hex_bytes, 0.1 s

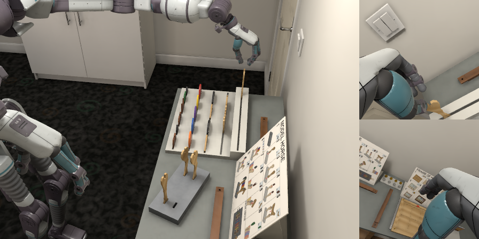R -279 620 551, 1 100 0, 95 0 -30, 119, tips 21 -14 152, 30 130 154, 6 130 155. L 273 931 1481, 4 100 -1, -99 4 16, 16, tips 21 -40 153, 34 -75 154, 9 -76 154. Base. Camera 1152, -1 65 76, 100 2 0

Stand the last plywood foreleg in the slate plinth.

8008008008008008000008008008008008008008008008007FF803839800800800DEC800800800800800800800800800800800800
